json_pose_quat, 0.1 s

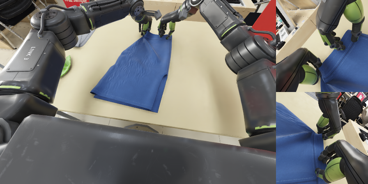R 657 -56 33, -1 1 -100, 47 88 1, 20, tips 15 29 124, 21 65 125, 4 64 125, -13 65 122, -28 67 109. L 666 50 19, 0 -1 -100, -94 34 0, 0, tips 5 -56 116, 20 -41 120, 4 -64 128, -12 -50 121, -28 -53 109. Base. Head 9 63. Camera 85 9 428, 45 7 -89, 15 -99 0
{"right": {"position": [0.657, -0.056, 0.033], "rotation": [0.004, -0.241, -0.971, -0.004], "gripper": 0.020, "thumb": [0.015, 0.029, 0.124], "index": [0.021, 0.065, 0.125], "middle": [0.004, 0.064, 0.125], "ring": [-0.013, 0.065, 0.122], "little": [-0.028, 0.067, 0.109]}, "left": {"position": [0.666, 0.050, 0.019], "rotation": [0.003, 0.575, -0.818, 0.004], "gripper": 0.000, "thumb": [0.005, -0.056, 0.116], "index": [0.020, -0.041, 0.120], "middle": [0.004, -0.064, 0.128], "ring": [-0.012, -0.050, 0.121], "little": [-0.028, -0.053, 0.109]}, "base": [0.000, 0.000, 0.000], "head": [0.149, 1.101]}

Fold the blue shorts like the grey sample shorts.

{"right": {"position": [0.658, -0.057, 0.032], "rotation": [0.003, -0.240, -0.971, -0.004]}, "left": {"position": [0.665, 0.050, 0.013], "rotation": [0.006, 0.575, -0.818, 0.001], "thumb": [0.019, -0.073, 0.107], "index": [0.019, -0.035, 0.116], "middle": [0.005, -0.047, 0.120]}}
